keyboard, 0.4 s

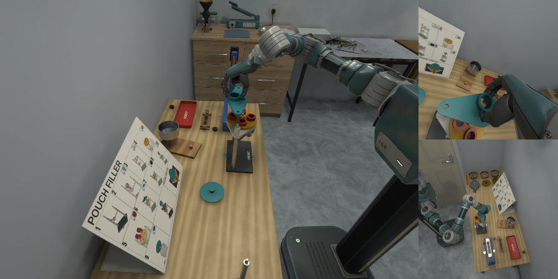R 95 416 736, 0 100 1, -88 0 48, 36, tips 15 21 124, 24 73 126, 7 72 125, -11 42 56, -22 42 51. Base. Camera 734, 0 65 76, 100 0 0

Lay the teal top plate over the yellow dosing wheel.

> d1 f26 w4 x15
